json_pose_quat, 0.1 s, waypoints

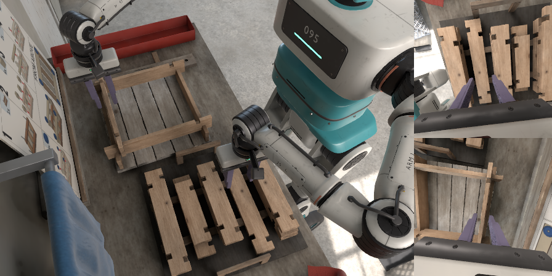R 604 -266 955, 0 0 -100, 99 -15 0, 34. L 384 114 897, 0 0 -100, 98 -18 1, 54. Base. Camera 658 411 1709, -27 -47 -84, -87 49 1
{"right": {"position": [0.604, -0.266, 0.955], "rotation": [0.002, 0.758, 0.652, -0.002], "gripper": 0.034}, "left": {"position": [0.384, 0.114, 0.897], "rotation": [0.003, 0.769, 0.640, 0.001], "gripper": 0.054}, "base": [0.000, 0.000, 0.000]}

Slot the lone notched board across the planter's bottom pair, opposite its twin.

{"right": {"position": [0.605, -0.266, 0.955], "rotation": [-0.004, 0.757, 0.653, 0.001]}, "left": {"position": [0.378, 0.113, 0.895], "rotation": [0.001, 0.769, 0.640, -0.002]}, "base": [-0.001, 0.000, 0.000]}
